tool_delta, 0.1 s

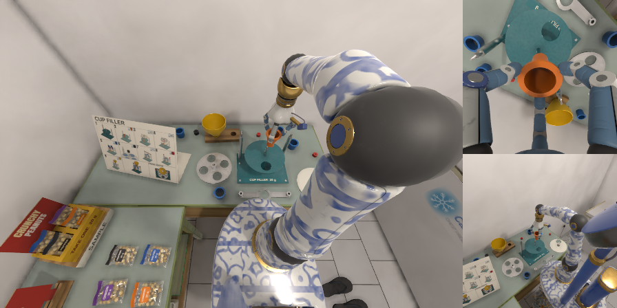R 170 460 417, -1 100 1, -100 -1 -7, 56, tips 0 -36 146, 31 18 146, -31 18 146. Base. Camera 757, 0 82 57, 100 0 0

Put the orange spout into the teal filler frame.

R535503532501501499485t500510497i486493496m513492496 B500500500
